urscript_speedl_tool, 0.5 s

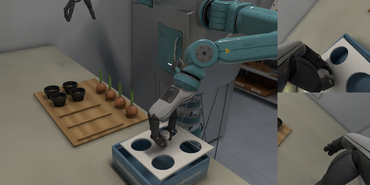R -261 231 1226, 0 100 0, -91 0 -42, 96, tips 15 -12 123, 21 106 124, 4 106 125. L 66 393 537, 6 100 -2, 80 -4 60, 8, tips 15 -32 124, 22 -55 126, 4 -56 125. Base. Camera 1345, 0 44 90, 100 -1 0

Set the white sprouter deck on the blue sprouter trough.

speedl(in_tool([0.000, 0.000, 0.000, 0.00, 0.00, 0.00]), a=5) # right
rq_move(0) # right
set_thumb([0.000, 0.000, 0.000]) # right
set_index([0.000, 0.000, 0.000]) # right
set_middle([0.000, 0.000, 0.000]) # right
speedl(in_tool([0.002, -0.002, 0.000, 0.00, 0.00, -0.01]), a=5) # left
rq_move(255) # left
set_thumb([0.000, 0.000, 0.000]) # left
set_index([0.000, 0.000, 0.000]) # left
set_middle([0.000, 0.000, 0.000]) # left
set_base([0.000, 0.000, 0.000])
